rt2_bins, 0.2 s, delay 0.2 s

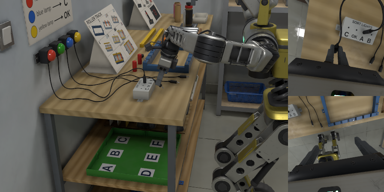R 342 -213 1196, 0 0 -100, 0 -100 0, 110. L 439 189 943, 31 0 -95, 4 -100 2, 12. Base. Camera 179 1540 1521, 21 -88 -42, -97 -22 -2

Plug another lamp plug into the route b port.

0 128 128 128 128 128 128 0 137 104 133 128 99 126 254 128 128 128
